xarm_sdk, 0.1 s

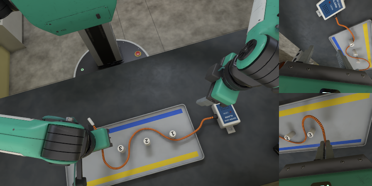R 603 -8 78, -11 9 -99, 0 -100 -9, 5. L 556 324 156, -24 -22 -95, 76 -65 -5, 69. Camera 734 146 661, -41 0 -91, 25 96 -11
right.set_servo_cartesian([602.7, -8.3, 78.1, -175.0, 6.4, 0.3])
right.set_gripper_position(37)
left.set_servo_cartesian([555.6, 324.5, 156.2, -177.3, 18.7, 50.3])
left.set_gripper_position(534)

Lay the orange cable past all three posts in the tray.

right.set_servo_cartesian([619.9, -36.7, 54.0, -176.8, 9.8, -1.9])
right.set_gripper_position(0)
left.set_servo_cartesian([555.5, 324.6, 156.2, -177.3, 18.6, 50.3])
